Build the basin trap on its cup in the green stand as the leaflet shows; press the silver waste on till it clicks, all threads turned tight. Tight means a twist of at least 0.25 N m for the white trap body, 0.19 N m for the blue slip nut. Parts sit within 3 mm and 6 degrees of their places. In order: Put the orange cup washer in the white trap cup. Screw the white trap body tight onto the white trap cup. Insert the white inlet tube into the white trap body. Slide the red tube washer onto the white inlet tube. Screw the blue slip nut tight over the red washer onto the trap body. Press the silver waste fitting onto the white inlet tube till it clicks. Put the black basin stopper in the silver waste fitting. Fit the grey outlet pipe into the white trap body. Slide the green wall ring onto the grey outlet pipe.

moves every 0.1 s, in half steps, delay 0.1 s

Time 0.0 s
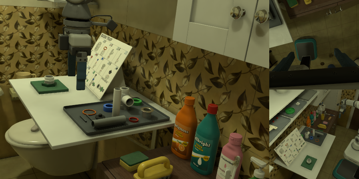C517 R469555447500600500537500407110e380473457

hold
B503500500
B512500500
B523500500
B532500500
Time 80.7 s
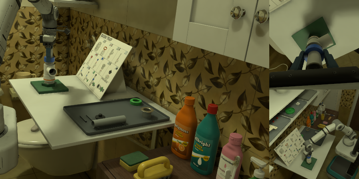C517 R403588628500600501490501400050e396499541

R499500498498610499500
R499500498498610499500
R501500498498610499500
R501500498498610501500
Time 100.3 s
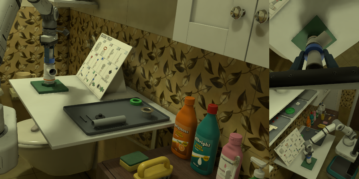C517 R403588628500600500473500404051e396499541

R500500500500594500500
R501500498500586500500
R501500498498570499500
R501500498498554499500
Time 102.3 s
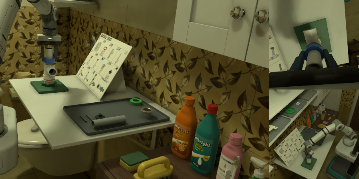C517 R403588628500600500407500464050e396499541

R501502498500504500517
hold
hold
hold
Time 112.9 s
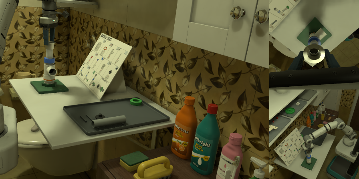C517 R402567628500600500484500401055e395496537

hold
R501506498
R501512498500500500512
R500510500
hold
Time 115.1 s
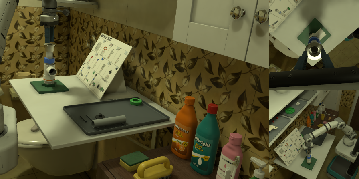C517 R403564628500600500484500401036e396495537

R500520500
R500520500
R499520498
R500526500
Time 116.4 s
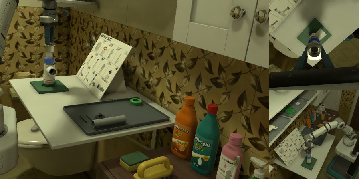C517 R403565628500600500484500401036e396495537

R500500500
hold
R501496498
R503476497
R509456490500500500497
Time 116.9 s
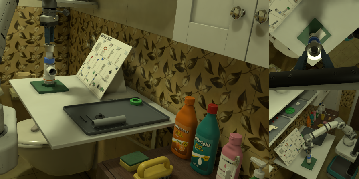C517 R403564628500600500484500401036e396495536

R531460465500492500500
R556480438500484500500
R567510424500480500500
R567534424500478500500
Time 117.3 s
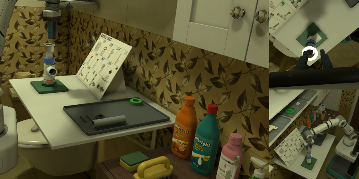C517 R411558619500600501491501400033e399487526

R566546426498478499500
R569548424498480499500
R569548424500482500500
R567548424500482500500
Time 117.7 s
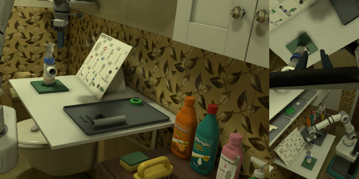C517 R426568602500600500507500400033e403482515

R566548426498480499500
R566548426498480499500
R566548426500480500500
R567548424500480500500
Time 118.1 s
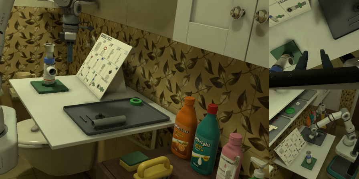C517 R440579586499600500522500402033e408480509

R567546424499480498500
R566546426499480498500
R566548426500482500500
R569548424500482500500
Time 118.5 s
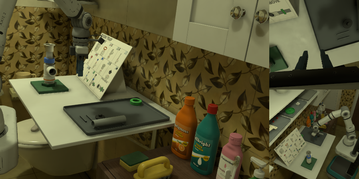C517 R454589569500600500537500407033e413479504

R569548424500480500500
R566548426498480499500
R564548425499480498500
R563546429501482498500
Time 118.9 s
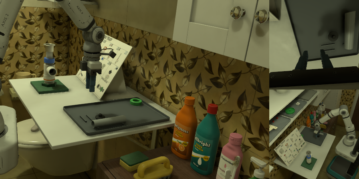C517 R469600553499600500550500413033e422481502

R550536444500486500500
R534526462498490499500
R516512482
R504504493
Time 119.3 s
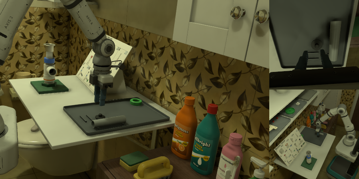C517 R478607542499600500558500419033e428483501

hold
R500500500500500500500
hold
hold
R500514500
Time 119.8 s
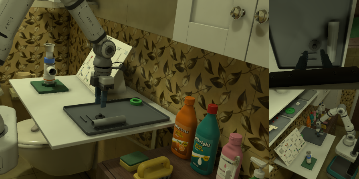C517 R478608541500600500558500419033e428483501

R502528501
R504538501
R502542501
R500538500
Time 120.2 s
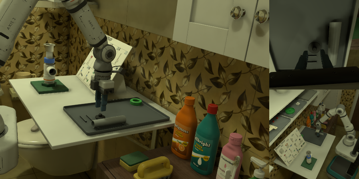C517 R479614541500600500558500419033e432486504

R500528500
R500514500
hold
hold
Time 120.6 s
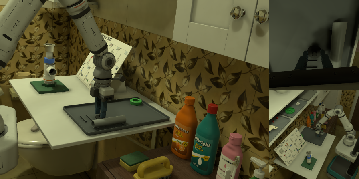C517 R479619542500600500558500419033e434488506

hold
R498498499500500500473
hold
R500500500
hold
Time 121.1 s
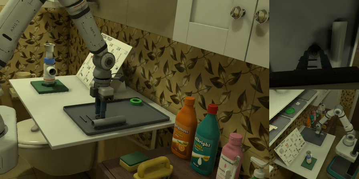C517 R479619541500600500558500419020e434488506

hold
hold
hold
hold
R500486500
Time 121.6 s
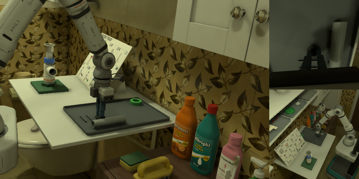C517 R479619541500600500558500419013e434488506

R499464502
R491438508
R481416521
R466412538500490500500
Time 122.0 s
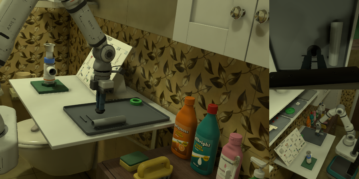C517 R477607544500600500558500419013e427483502

R453422553500474500500
R443436564500466500500
R437448571499466502500
R434454574499468502500
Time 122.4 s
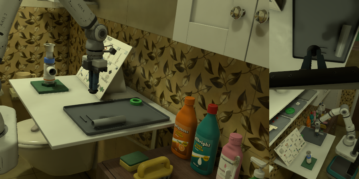C517 R465592557500600500574500433013e416479501

R434456574502468501500
R434456574502468501500
R434456574499470502500
R434456574499470502500
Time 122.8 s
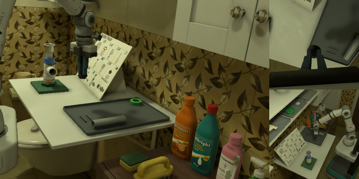C517 R451582573500600499588500453013e410479504

R434456574502468501500
R432456574502468501500
R432456574500470500500
R434456574500470500500
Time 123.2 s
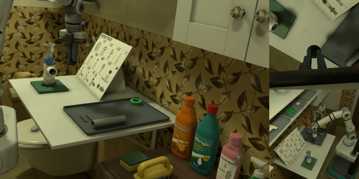C517 R437572590500600500597499475013e405480510

R434456574501470502500
R434456574501470502500
R434456574500468500500
R434456574500468500500
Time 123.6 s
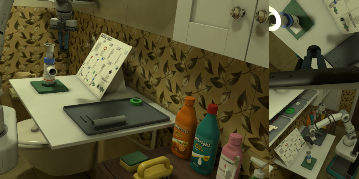C517 R422562606500600500600500498013e402484519

R434456574502470501500
R434458574502468501500
R435462572499462502500
R444476562499468502500
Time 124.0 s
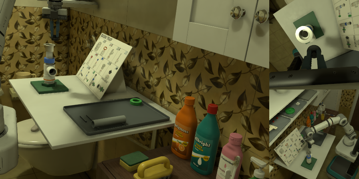C517 R408553622500600500597500524013e397491531

R460496544
R479504523
R491504508
hold
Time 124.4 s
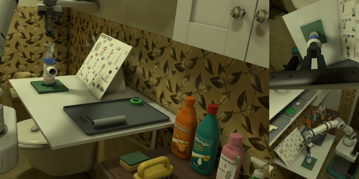C517 R402553628500600500595500530013e396495537

hold
hold
R503520497
R504540495
R503546497
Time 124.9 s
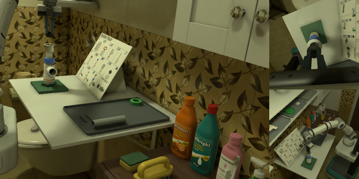C517 R403556628499600500596501530013e396495536

R501538498
R500530500
R500520500
R500512500
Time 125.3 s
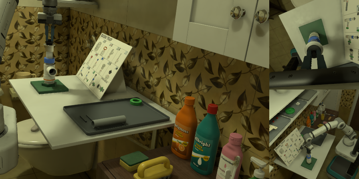C517 R403564628499600500596501530013e396495537

hold
hold
hold
R500498500500500500517
hold
